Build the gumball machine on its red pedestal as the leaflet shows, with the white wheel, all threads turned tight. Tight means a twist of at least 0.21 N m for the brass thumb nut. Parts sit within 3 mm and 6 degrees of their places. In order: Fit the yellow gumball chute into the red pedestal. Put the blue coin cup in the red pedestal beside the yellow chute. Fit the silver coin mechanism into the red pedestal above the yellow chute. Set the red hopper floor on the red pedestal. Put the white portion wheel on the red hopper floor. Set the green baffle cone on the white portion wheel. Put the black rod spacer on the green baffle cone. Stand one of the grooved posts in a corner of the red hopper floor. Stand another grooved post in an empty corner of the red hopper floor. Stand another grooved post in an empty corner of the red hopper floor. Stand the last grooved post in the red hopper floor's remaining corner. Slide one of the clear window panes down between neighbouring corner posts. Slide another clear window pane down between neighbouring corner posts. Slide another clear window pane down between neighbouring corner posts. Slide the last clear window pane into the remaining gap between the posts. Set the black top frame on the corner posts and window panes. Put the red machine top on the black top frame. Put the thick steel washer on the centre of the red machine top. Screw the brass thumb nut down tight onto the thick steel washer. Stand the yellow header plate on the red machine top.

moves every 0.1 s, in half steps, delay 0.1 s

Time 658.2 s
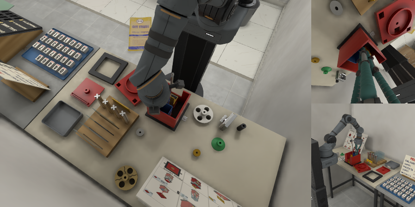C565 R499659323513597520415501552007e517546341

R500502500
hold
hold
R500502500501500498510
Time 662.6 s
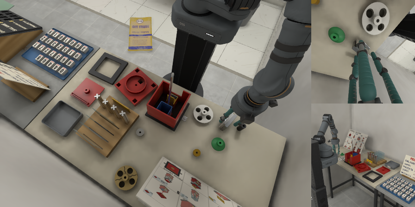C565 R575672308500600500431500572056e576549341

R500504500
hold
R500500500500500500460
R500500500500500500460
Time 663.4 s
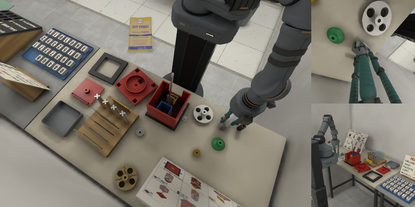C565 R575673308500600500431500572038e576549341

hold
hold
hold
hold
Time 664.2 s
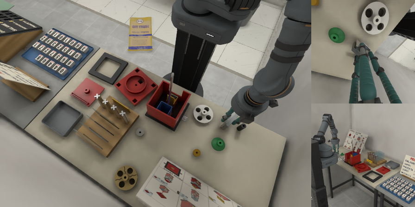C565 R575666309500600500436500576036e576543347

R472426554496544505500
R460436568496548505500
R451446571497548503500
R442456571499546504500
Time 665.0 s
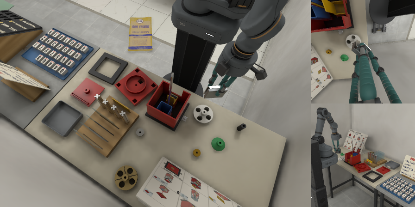C565 R553643336494600495500505600036e569524378

R407478534495548503500
R403482527495548503500
R406490517495544503500
R415496507495538503500
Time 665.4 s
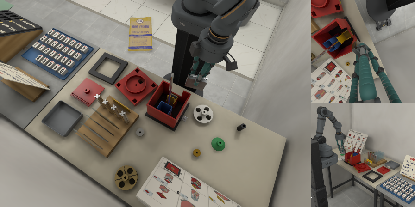C565 R533638343491599494536509593036e562523382

R435506500497530503500
R459512497497520503500
R482508497497510503500
R496500501499504502500
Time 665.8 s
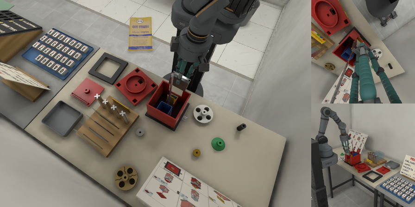C565 R520640343488599493553512584036e557524378

hold
hold
hold
hold
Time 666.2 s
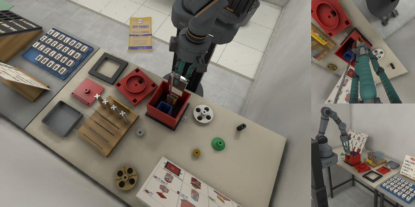C565 R520640343488599494554512583036e557524378

hold
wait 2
R500506500
R498512499498500499500
R498512499
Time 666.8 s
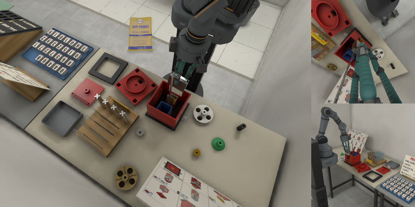C565 R520641343488599494554512583036e556524378

R498510499
R497506497
R496506493
R501506490
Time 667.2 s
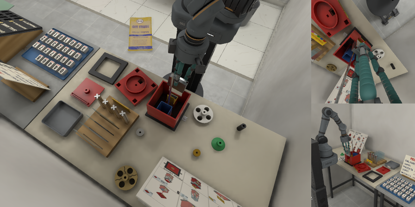C565 R520642343489599492554512583036e555525377

R505506491500500500500e506508500
R501502496494500492500
R498502499487500488500
R497504497491496489500
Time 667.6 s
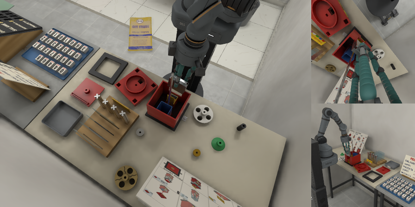C565 R520643343492599491554512583036e553525377

R497506495500492494500
R498512491505494495500
R498510493510500494500
hold
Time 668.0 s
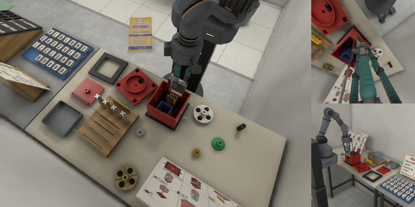C565 R519645342497600493552508585036e550527374

R499500498
hold
hold
R499522498502500499500
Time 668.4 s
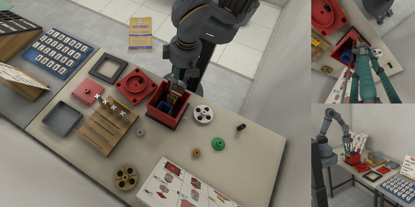C565 R519645342498600494552507585036e549527373

R499544498507500498500
R499552498507500498500
R501546498505500497500
R500530500502500499500
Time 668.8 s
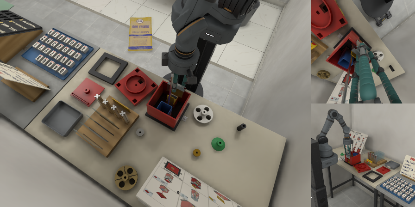C565 R518655341500600498552502585036e542532365

R500518500
hold
hold
R500504500502500501510
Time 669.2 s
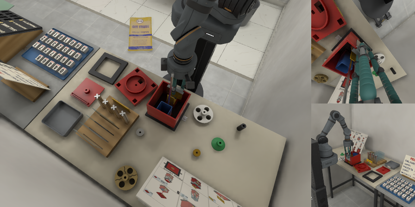C565 R518658341500600499552501585036e541534364

hold
hold
R500500500500500500500
R500496500
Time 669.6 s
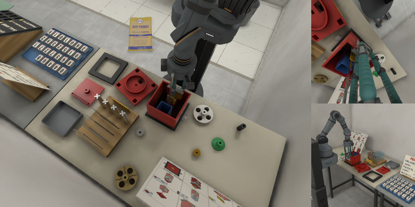C565 R518658341500600499552500585047e541534364

R499478502
R499456502500500500513
R497438503500504500500
R488428511500508500500
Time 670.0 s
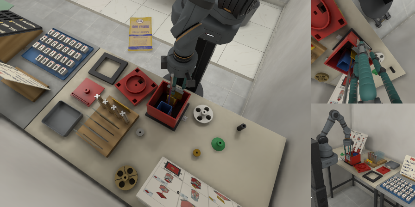C565 R518652342500600499552501585049e545529368

R465434529502510501500
R441450548502512499500
R425478560501512498500
R419502564501512498500
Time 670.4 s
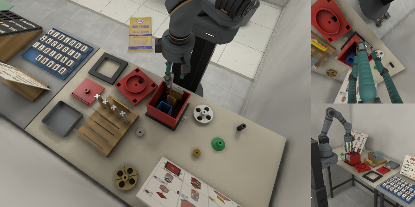C565 R509639349500600499559501581060e544525376

R421522565502512501500
R424538562502512501500
R432554558502512501500
R438566551502512501500
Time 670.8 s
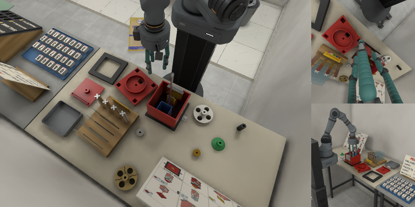C565 R492645363501600499566500575060e527528377

R457574536501512502500
R473576521501510502500e442548500
R488562511501508502500e459540497
R497544503
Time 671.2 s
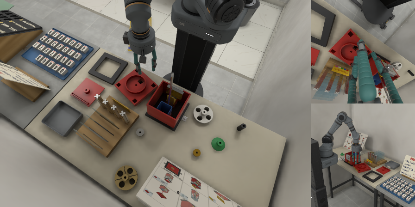C565 R483661371501600500572499569060e513537377

R499522498
hold
R502500501
hold
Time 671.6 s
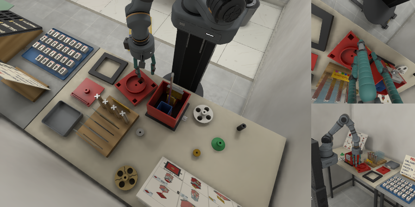C565 R483665371500600500573500569060e511539376

hold
hold
hold
R500518500
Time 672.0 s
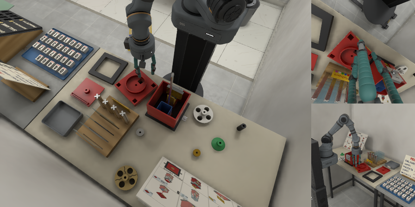C565 R483665371500600500573500569060e511539376

R501538498500502500500
R499550498
R501554498
R502546499
